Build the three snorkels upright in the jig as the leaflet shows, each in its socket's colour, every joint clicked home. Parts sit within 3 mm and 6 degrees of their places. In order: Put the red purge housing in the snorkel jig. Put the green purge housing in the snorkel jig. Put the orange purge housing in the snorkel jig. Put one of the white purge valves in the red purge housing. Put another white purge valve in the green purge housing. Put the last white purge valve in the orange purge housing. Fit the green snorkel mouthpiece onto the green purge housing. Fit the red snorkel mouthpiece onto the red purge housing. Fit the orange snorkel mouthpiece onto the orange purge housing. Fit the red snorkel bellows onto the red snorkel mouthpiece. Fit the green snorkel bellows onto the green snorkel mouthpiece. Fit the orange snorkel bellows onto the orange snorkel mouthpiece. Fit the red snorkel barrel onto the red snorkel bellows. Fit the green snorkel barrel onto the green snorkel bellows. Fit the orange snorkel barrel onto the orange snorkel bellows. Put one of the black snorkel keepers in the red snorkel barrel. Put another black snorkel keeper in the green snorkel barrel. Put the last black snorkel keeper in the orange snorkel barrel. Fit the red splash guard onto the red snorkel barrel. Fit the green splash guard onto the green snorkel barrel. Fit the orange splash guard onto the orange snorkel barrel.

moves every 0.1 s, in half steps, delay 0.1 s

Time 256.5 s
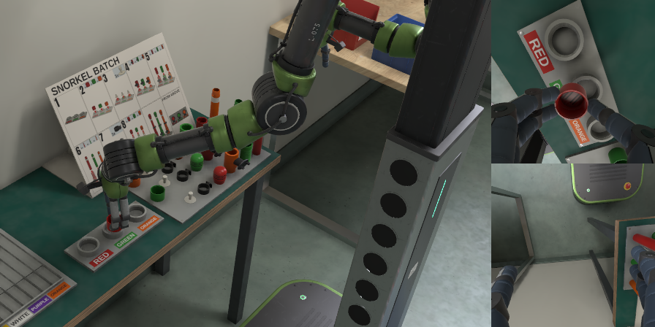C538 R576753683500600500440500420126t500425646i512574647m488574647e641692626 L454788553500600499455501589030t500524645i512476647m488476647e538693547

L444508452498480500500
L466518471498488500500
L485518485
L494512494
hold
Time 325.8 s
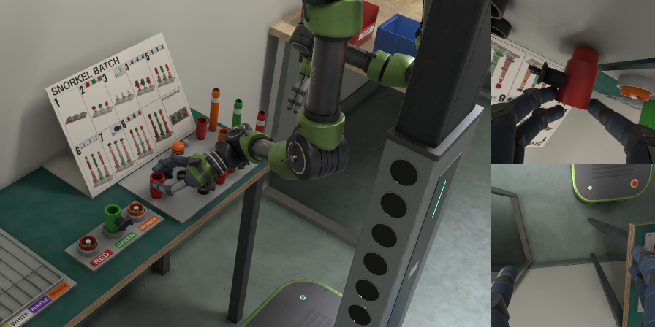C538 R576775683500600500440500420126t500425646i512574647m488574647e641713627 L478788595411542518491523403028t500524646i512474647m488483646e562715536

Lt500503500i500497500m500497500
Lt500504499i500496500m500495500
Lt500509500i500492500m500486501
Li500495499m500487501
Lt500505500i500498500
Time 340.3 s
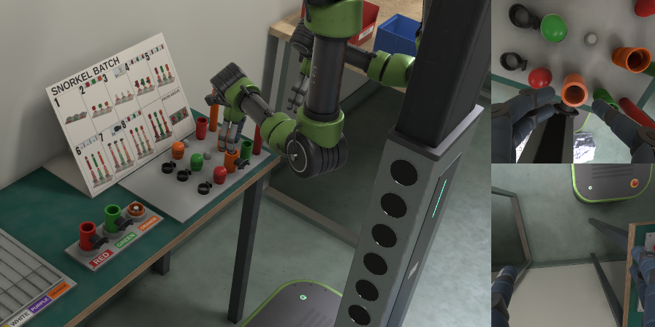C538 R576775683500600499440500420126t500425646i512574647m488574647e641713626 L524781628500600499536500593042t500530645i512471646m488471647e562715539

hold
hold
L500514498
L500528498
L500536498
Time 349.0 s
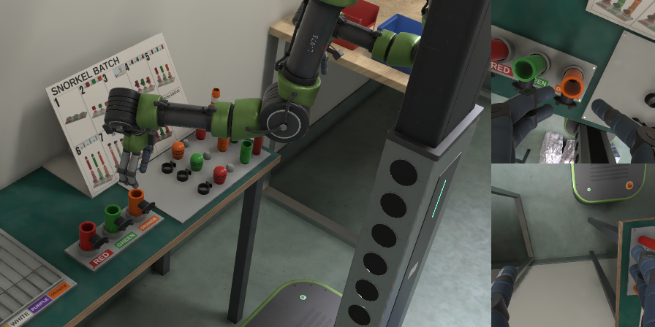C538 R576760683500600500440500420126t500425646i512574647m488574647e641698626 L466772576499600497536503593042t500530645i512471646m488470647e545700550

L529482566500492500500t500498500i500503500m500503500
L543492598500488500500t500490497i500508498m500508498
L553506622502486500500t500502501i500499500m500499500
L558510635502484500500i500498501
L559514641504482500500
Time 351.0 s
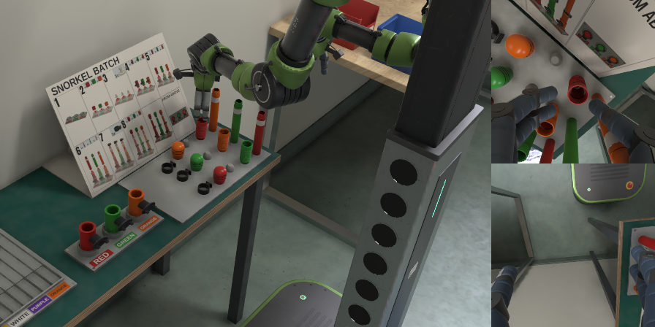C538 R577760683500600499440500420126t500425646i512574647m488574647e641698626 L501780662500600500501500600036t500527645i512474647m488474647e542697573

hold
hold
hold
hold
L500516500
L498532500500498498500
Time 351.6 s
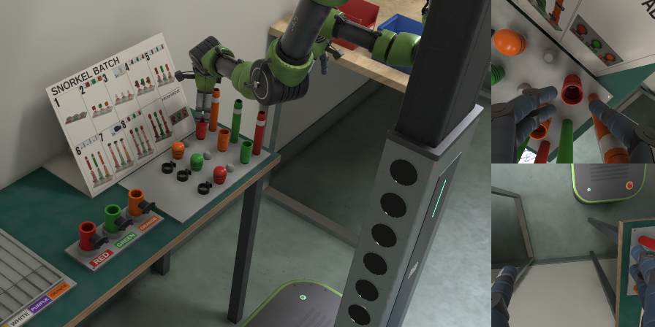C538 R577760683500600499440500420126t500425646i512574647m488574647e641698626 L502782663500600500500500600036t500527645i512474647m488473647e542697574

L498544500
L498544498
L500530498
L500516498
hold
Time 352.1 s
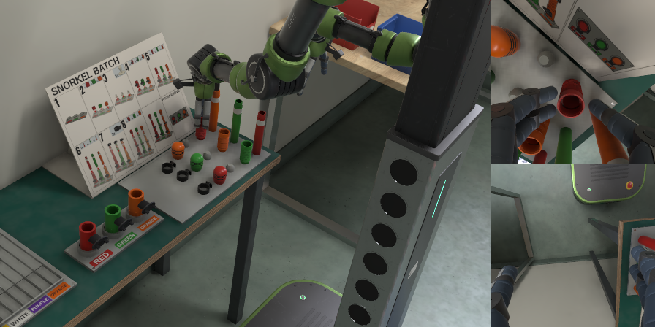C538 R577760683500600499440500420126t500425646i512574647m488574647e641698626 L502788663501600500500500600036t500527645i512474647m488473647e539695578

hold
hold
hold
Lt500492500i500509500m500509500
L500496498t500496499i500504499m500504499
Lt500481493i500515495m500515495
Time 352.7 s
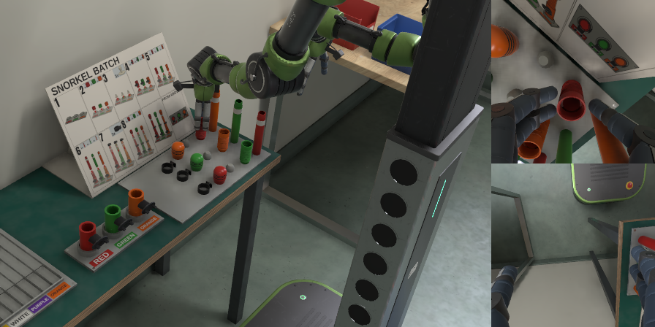C538 R577760683500600499440500420126t500425646i512574647m488574647e641698626 L502789663501600500500500600036t500527645i512474647m488474647e539695578

L502490498t500496500i500505500m500505500
L502470498t500498500i500502500m500502500
L498446494t500482493i500516495m500515495
L486430469500502500500t500466480i500528486m500528487
L471428438500504500500t500461474i500533483m500533483
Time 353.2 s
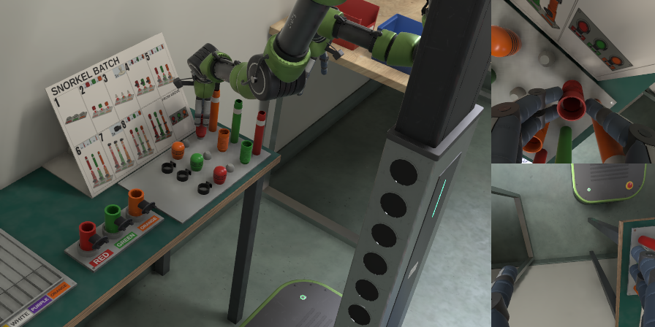C538 R577760683500600499440500420126t500425646i512574647m488574647e641698626 L502786663501600500500500600022t500520644i512481646m488480646e540696576

L455438404498506500500t500464476i500533483
L445452381498508500500t500464477i500535482m500534482
L438464369498510500500t500465478
L434474363498510500500
L434478363498510502500
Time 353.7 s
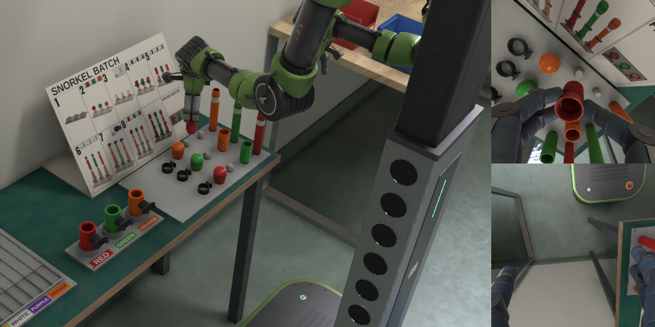C538 R577760683500600499440499420126t500425646i512574647m488574647e641698626 L493775647501600500503500600019t500517642i512481646m488480646e544699563

L434480363496508502500
L434482363496508502500
L435482361496508500500
L433482360498510500500
L435482361498510500500
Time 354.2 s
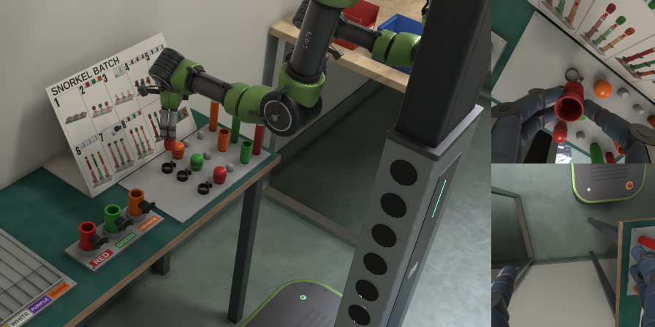C538 R577760683500600499440499420126t500425646i512574647m488574647e641698626 L480771621500600498509502600019t500517642i512481646m488481646e548701554

L435482361498510500500
L435484361496508502500
L433482360496508502500
L433484360496508502500
L433486360496510500500
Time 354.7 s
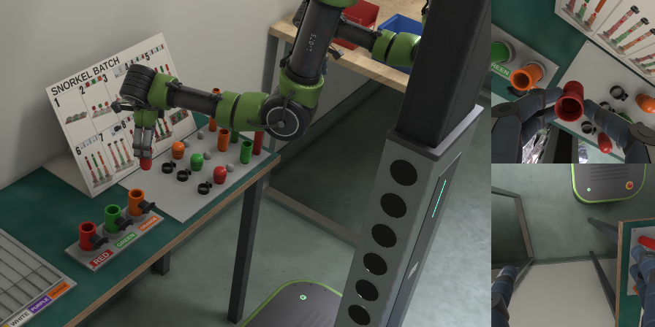C538 R576760683500600499440500420126t500425646i512574647m488574647e641698626 L469769597500600498515502599019t500517642i512481646m488481646e546701552

L433488360496510500500
L433488360496510500500
L435488361496508502500t500465479i500535481m500535482
L436490363496508502500
L438492367496508502500
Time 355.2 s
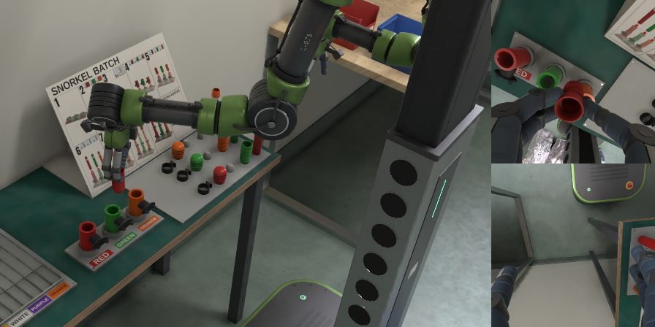C538 R576760683500600499440500420126t500425646i512574647m488574647e641698626 L454766569499600496521504598019t500517642i512481646m488481646e537699550

L441494377498508500500
L450496394498508500500
L466508423
L480520452
L492520477
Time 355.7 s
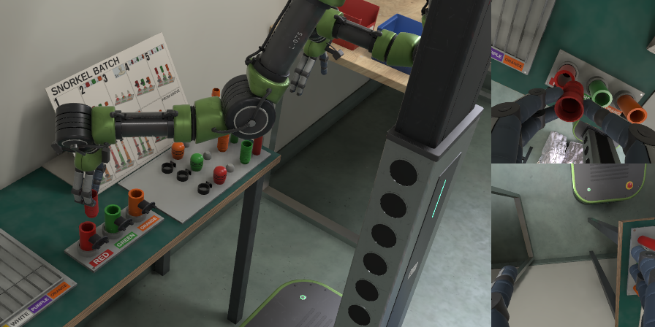C538 R576759683500600500440500420126t500425646i512574647m488574647e641698626 L443766546499600495526505596019t500517642i512481646m488481646e524696544

hold
hold
hold
hold
L502506500496500502500t500466480m500535481
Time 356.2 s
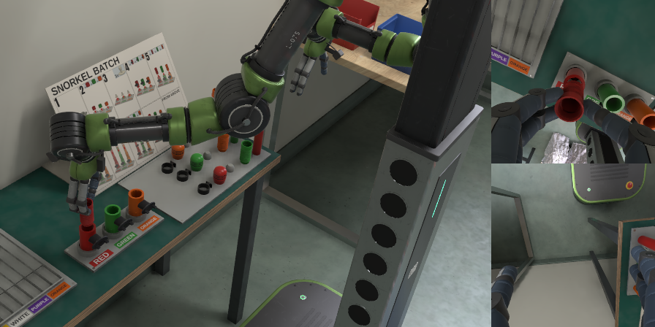C538 R576760683500600500440500420126t500425646i512574647m488574647e641698626 L442768543499600495527506596019t500517642i512481646m488481646e522695543

L504514502494500504500
L504522502494500504500
L504528502
L504530502
L504534500
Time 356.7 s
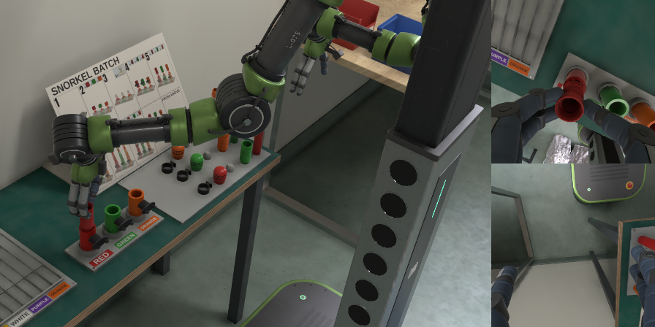C538 R576760683500600500440500420126t500425646i512574647m488574647e641698626 L442772544498600492526509596019t500517643i512481646m488481646e522695544

L502534500
L502532500
L506532500
L506532498t500464477i500533483m500533484
hold
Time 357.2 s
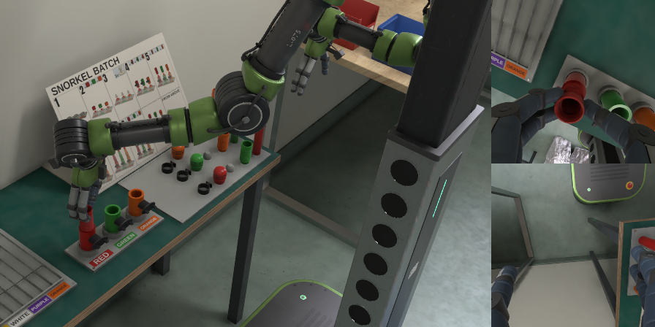C538 R577760683500600499440499420126t500425646i512574647m488574647e641698626 L442775544496600491526509596019t500517642i512481646m488481645e521694544

hold
hold
L506518498t500473485i500527489m500527489
L506510498t500490496i500510497m500510497
L506506498t500501500i500500501m500500501
L504502498t500502500i500498500m500498500
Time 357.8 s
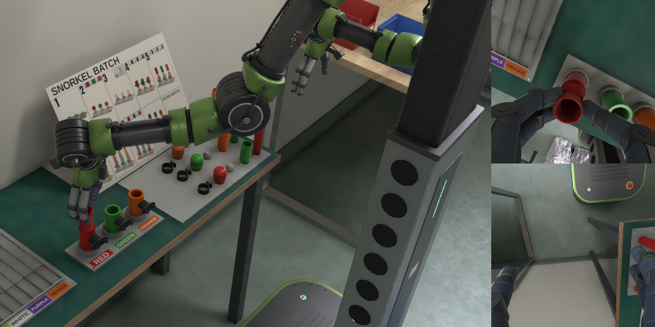C538 R577760683500600499440499420126t500425646i512574647m488574647e641699626 L442775544496600491526510596020t500516641i512480646m488479645e521694544

L504500498t500503500i500498500m500498500
L502490498
L504468500i500499500m500499500
L510446505
L532442531500498500500
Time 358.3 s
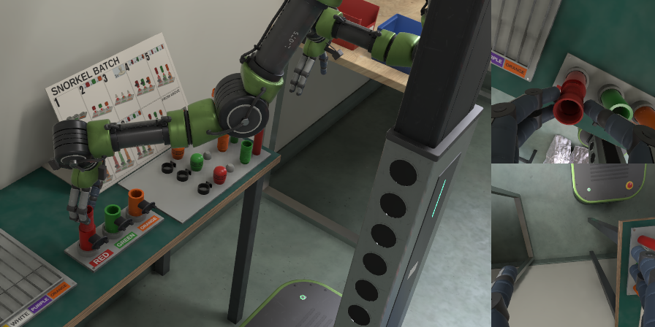C538 R576759683500600500440500420126t500425646i512574647m488574647e641699626 L442774544497600491526509596026t500520642i512477646m488476646e522695544

L560452559500496500500
L584474585502494498500t500502502i500498500m500499500
R502500500 L599488600502492498500t500505503m500498500
L604502606504490498500t500506503i500498500
L606508608504490500500
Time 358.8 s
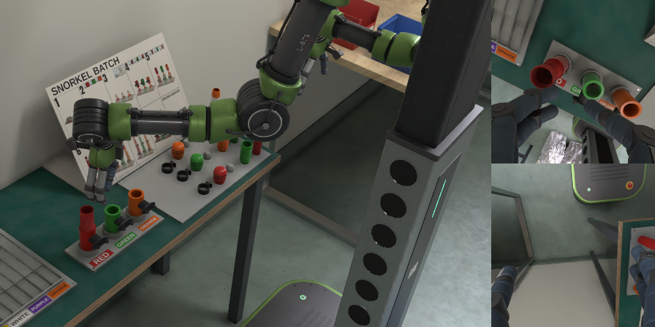C538 R576759683500600500440500420126t500425646i512574647m488574647e641698626 L450767552498600492524509597028t500521643i512476646m488476646e535699547

L606512606504490500500t500503501i500499500
L606514606504492500500m500499501
L606514606504492498500
L606516606504492498500
L606514606504492498500
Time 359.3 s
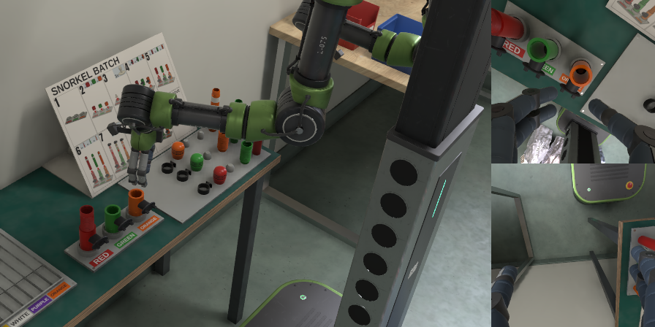C538 R576759683500600500440500420126t500425646i512574647m488574647e641698626 L472769575498600493518507598036t500527645i512474646m488474647e554701549

L606514606504492500500
L606514606504492500500
L606514606506492500500
L606516606506490500500
L606516606506490498500
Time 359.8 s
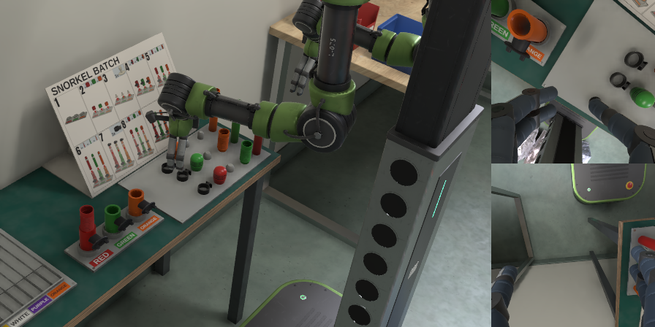C538 R576760683500600500440500420126t500425646i512574647m488574647e641699626 L490771593499600494513506599036t500527645i512474646m488474647e566700544

L606516606504490498500
L606516606504492498500
L606516608504492500500
L604516608506492500500
L602514608506492500500
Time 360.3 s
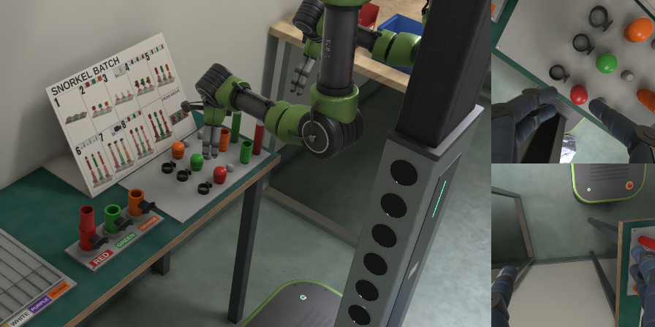C538 R576759683500600500440500420126t500425646i512574647m488574647e641699626 L511775616500600496507504600036t500527645i512474646m488474647e566700537

L600514604506492498500
L591514593504492498500
L580516580504494498500
L558522559
L537528537
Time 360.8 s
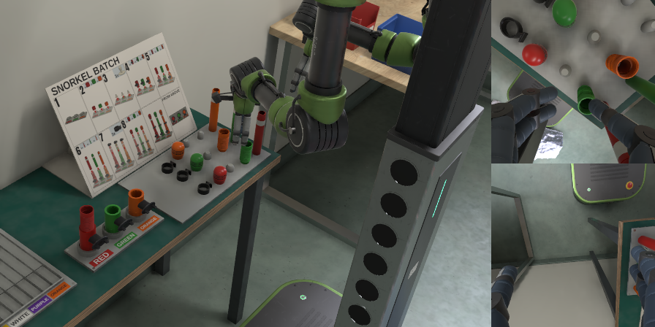C538 R576760683500600500440500420126t500425646i512574647m488574647e641699626 L528777633500600498502502600036t500527645i512474646m488474647e559701540

L519524517502498500500
hold
hold
hold
hold
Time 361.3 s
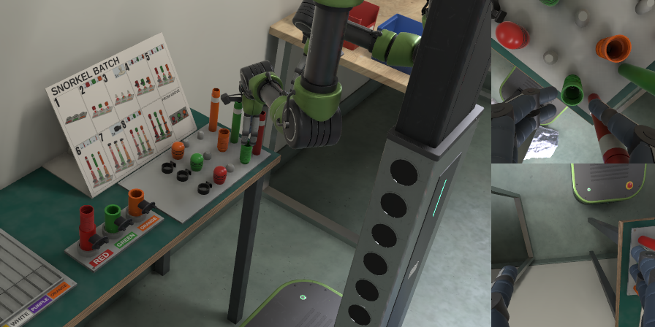C538 R576760683500600499440500420126t500425646i512574647m488574647e641699626 L534781639500600499500501600036t500527645i512474646m488474647e558701543

L500516498
L500532500502500500500
L500544500
L500544500
L500532498
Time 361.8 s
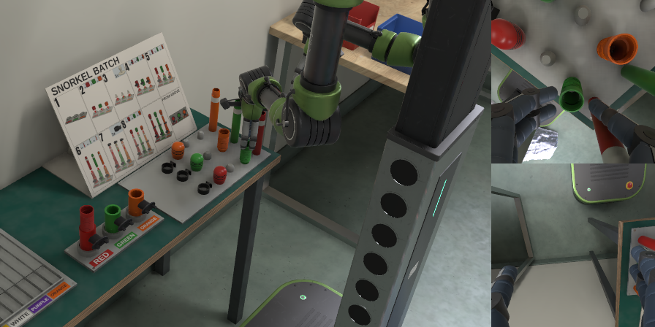C538 R577760683500600499440500420126t500425646i512574647m488574647e641699626 L534785640500600500500500600036t500527645i512474646m488474647e557701544

hold
hold
L502502498
hold
hold
Lt500497500i500503500m500505499
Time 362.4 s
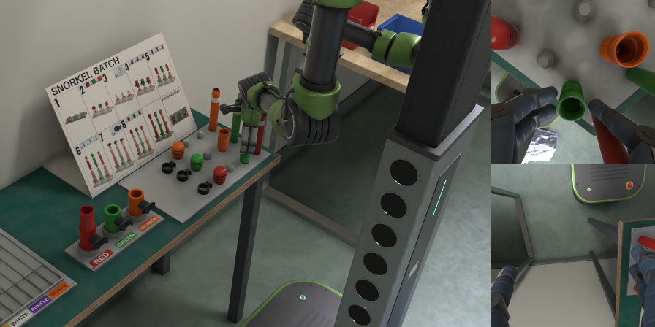C538 R576760683500600499440500420126t500425646i512574647m488574647e641699626 L534789639500600500500500600036t500527645i512474646m488474647e557701545

L500496498t500490500i500511500m500511499
Lt500490497i500508498m500509497
L500490498t500499500i500501500m500502500
L502470498t500491497i500507498m500507498
L498446496t500474489i500521493m500520493
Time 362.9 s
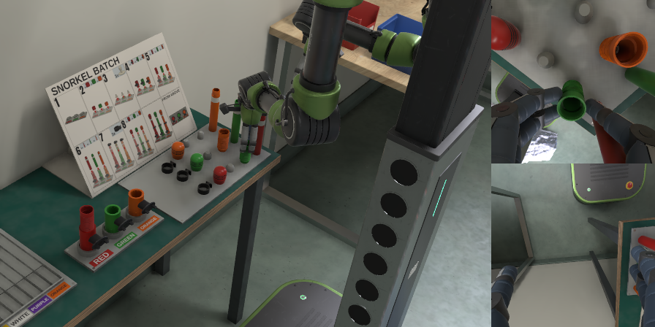C538 R576760683500600499440500420126t500425646i512574647m488574647e641699626 L534789639500600500500500600025t500521645i512479646m488480646e557701545

L478430474500502500500t500461476i500532485m500531485
L452428448498504500500t500461474i500533483m500533483
L424438422498506500500t500462475i500534482m500534483
L407452405498506500500t500464477
L398464394498508500500i500535482
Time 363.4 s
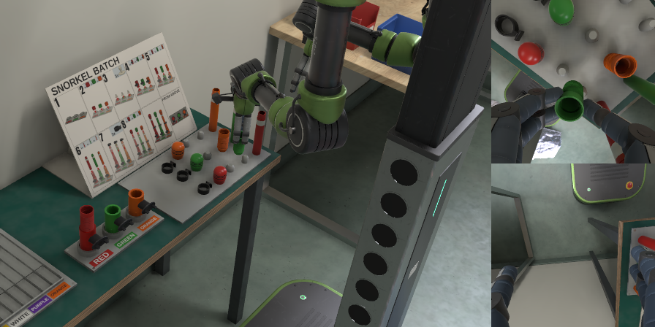C538 R577760683500600499440499420126t500425646i512574647m488574647e641699626 L528778634500600500501500600019t500517643i512480646m488481646e560701539

L394474390
L392478389496508502500
L392480389496508502500
L390482389496508502500
L390482387
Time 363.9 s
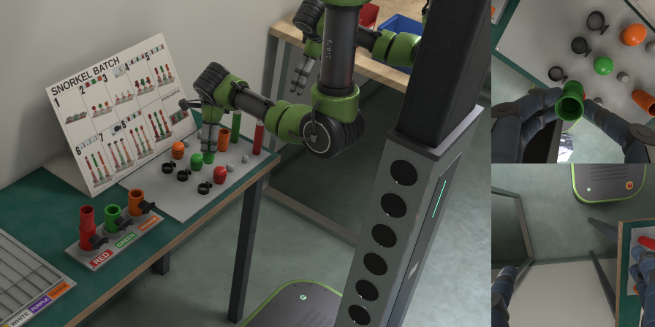C538 R577760683500600499440500420126t500425646i512574647m488574647e641699626 L506772612500600499507501600019t500517643i512480646m488481646e567700537

L388482387498506502500
L388482387496508502500
L390484385
L390484385496508500500
L390484385496508500500
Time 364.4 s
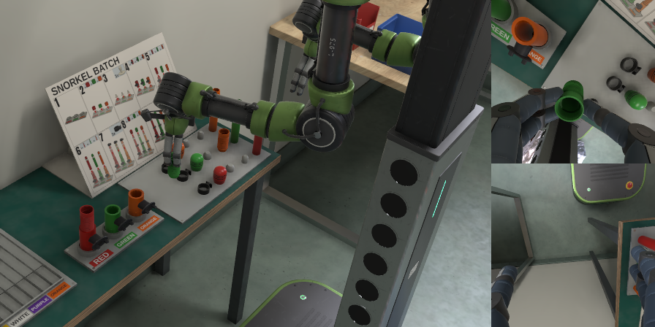C538 R576760683500600499440500420126t500425646i512574647m488574647e641699626 L485769591500600498511503599019t500517643i512480646m488481646e565701545

L388482387496508500500
L390484387494508502500
L394484390
L404486398496506502500
L416490413
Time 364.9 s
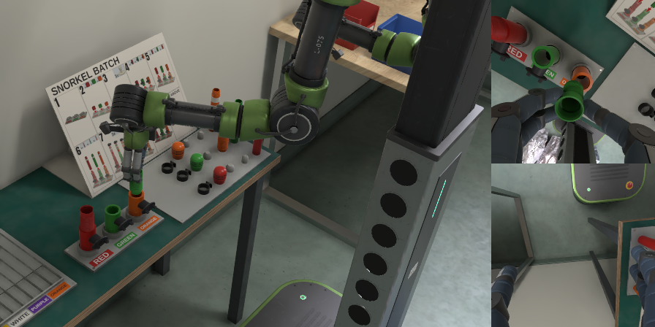C538 R576760683500600499440500420126t500425646i512574647m488574647e641699626 L464766570499600496516504599019t500517643i512481646m488481646e549701549

L439504437498504500500
L463518459t500464478m500535481
L484520479498502500500
hold
hold
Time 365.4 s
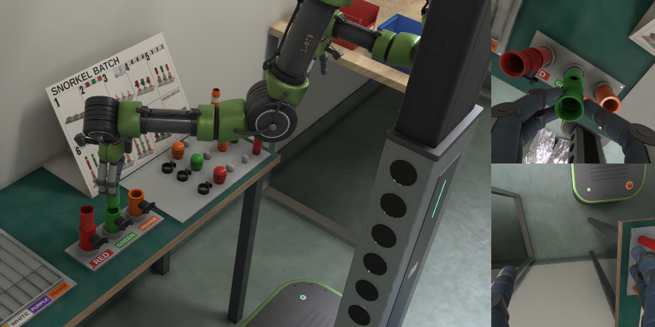C538 R576759683500600500440500420126t500425646i512574647m488574647e641698626 L454768560499600495518505598019t500517643i512481646m488481646e537699548

hold
hold
L502506502498500502500
L502514502496500502500
L502522502
L502528502
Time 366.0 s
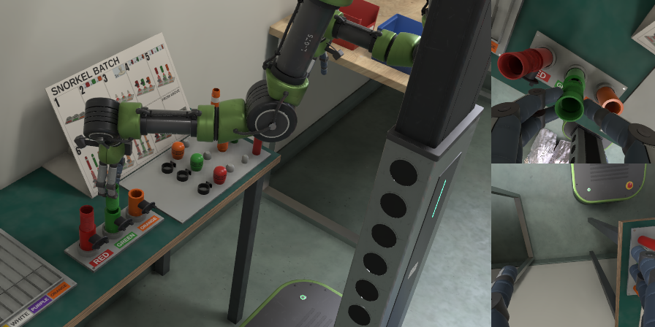C538 R576760683500600500440500420126t500425646i512574647m488574647e641698626 L454770560499600493518507598019t500517643i512481646m488481646e537699548

L502532500
L502534500500500502500
L502534500
L504534500t500465479i500535481
L506534498t500463476i500534483m500533484
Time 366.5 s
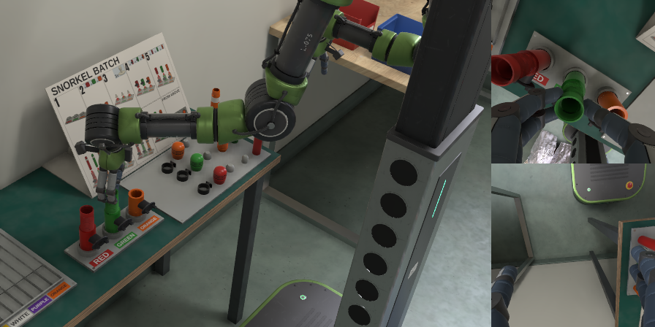C538 R577759683500600500440500420126t500425646i512574647m488574647e641698626 L454774560497600493518508598019t500517643i512481646m488481645e536699548

hold
hold
hold
hold
L504518498t500481491i500519494m500519494
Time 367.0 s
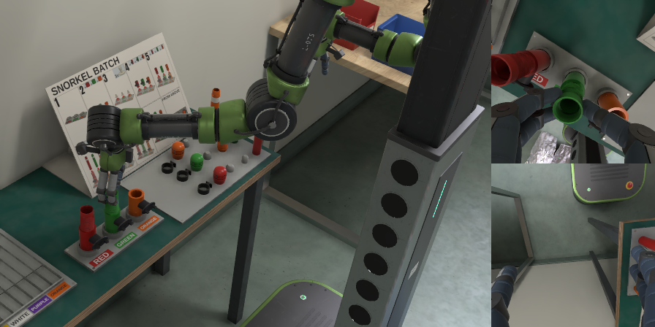C538 R577760683500600499440499420126t500425646i512574647m488574647e641698626 L454775560497600492518508598019t500515642i512479646m488480645e536699548

L504510498t500501500i500501500m500501500
L504506498t500502500i500499500m500499500
L502502498t500502500i500498500m500498500
L500494498t500502500i500498500m500498500
L502486498
L506466500
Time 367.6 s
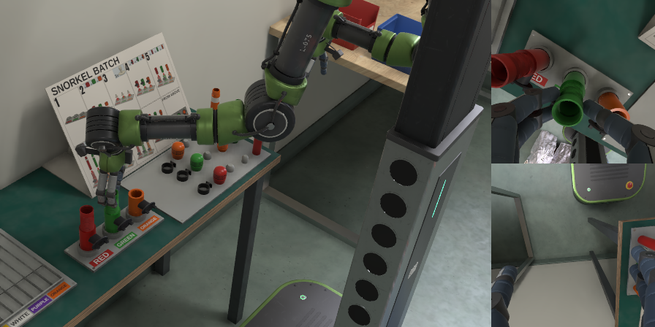C538 R576760683500600500440500420126t500425646i512574647m488574647e641699626 L454776560498600492518508598025t500519642i512477646m488477646e536699548

L510446507
L527442536500498500500
L549454568502496498500
L569476598502494498500t500502501i500499500m500499500
L581494615502494498500t500504502
